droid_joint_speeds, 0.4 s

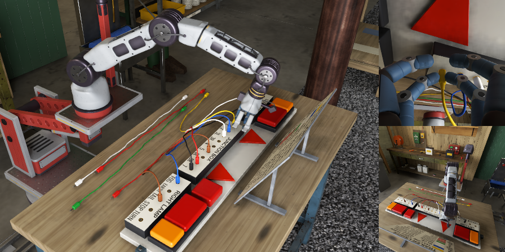R joints -14 53 59 -2 86 85, 933 150 918, -28 -11 -95, 34 -94 0, 20, tips 18 -18 131, 18 18 131, -18 12 143, -18 -11 142. Torso joints 353. Base. Camera 1449 -960 1807, -45 67 -60, 83 56 1

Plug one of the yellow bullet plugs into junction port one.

[0.00, 0.00, 0.00, 0.00, 0.00, 0.00, 0.85, 0.000, 0.000, 0.000, 0.000, 0.000, 0.000, 0.000, 0.029, 0.006, 0.000, -0.032, 0.008, 0.000, 0.000, 0.000, 0.000]
